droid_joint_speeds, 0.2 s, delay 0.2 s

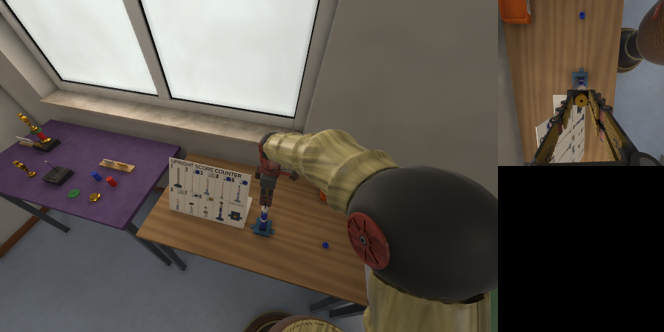R joints -42 11 22 96 0 51 -64, 438 372 314, 0 0 -100, -96 -29 0, 35. Torso joints 254. Camera 44 234 991, 57 31 -76, 48 -88 0

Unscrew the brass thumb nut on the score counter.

[0.02, -0.01, 0.02, 0.00, 0.04, -0.02, 2.04, 0.74, 0.000]
